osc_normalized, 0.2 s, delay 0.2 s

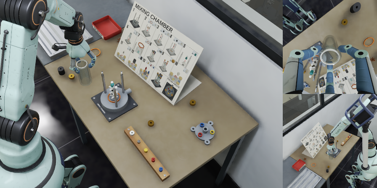R 311 243 167, 1 0 -100, 88 47 0, 51, tips 0 -33 146, 29 17 146, -29 17 147. Base. Camera -9 -684 1235, 33 49 -81, 82 -57 -1

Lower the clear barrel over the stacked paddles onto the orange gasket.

[0.027, -0.062, 0.277, 0.000, 0.014, 0.002, 0.49, 0.000, 0.000, 0.000, 0.000, 0.000, 0.000, 0.000, 0.000, 0.000, 0.000, 0.000, 0.000]
